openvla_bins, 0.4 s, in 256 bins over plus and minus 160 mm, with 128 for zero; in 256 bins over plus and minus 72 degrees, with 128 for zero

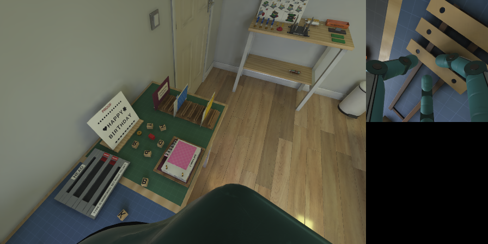R -601 613 417, -27 85 46, 51 -28 82, 31, tips 0 -24 152, 21 12 152, -21 12 153. Base. Head -52 52. Camera 737, 0 -62 -78

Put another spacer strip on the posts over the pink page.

128 130 130 128 128 128 55 128 128 128 128 128 128 128 128 128 128 128 128 128 128
